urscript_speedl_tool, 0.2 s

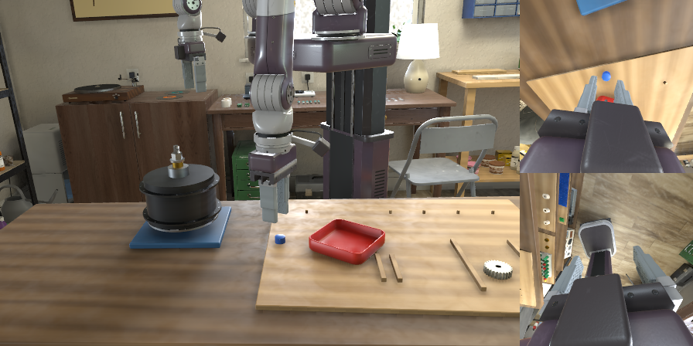R -195 165 1292, 0 100 0, -45 0 89, 94. L 15 339 768, -1 100 0, 49 0 87, 35. Base. Camera 412, -1 32 95, 100 4 0

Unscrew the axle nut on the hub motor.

speedl(in_tool([0.000, 0.000, 0.000, 0.00, 0.00, 0.00]), a=5) # right
rq_move(0) # right
speedl(in_tool([0.094, -0.003, -0.182, 0.02, -0.01, 0.73]), a=5) # left
rq_move(161) # left
set_base([0.000, 0.000, 0.00])
